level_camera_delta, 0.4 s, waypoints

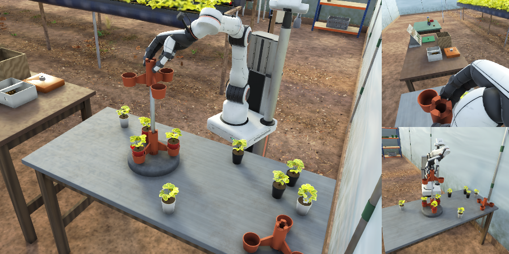R -139 483 1232, -52 78 -35, -57 -1 82, 35, tips 22 34 177, 34 90 178, 9 91 178, -14 61 80, -31 60 72. Base. Camera 967, 2 53 85, 100 -4 0

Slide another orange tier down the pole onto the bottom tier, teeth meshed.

R500577500498499501486t503519496i499491497m499491496r500500500l501499500 B500500500
